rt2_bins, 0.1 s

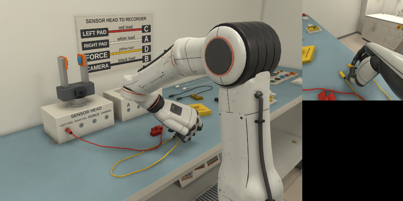R 371 -372 39, 14 -49 -86, -96 -28 0, 0, tips 24 50 154, 26 79 157, 9 63 90, -15 60 81, -31 59 74. Base. Camera 9 413 488, 51 -79 -35, -84 -54 -1

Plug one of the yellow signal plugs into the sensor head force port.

0 139 134 138 128 128 139 255 128 128 128 127 127 128 128 128 128 128 129 127 128 128 127 128 128 128
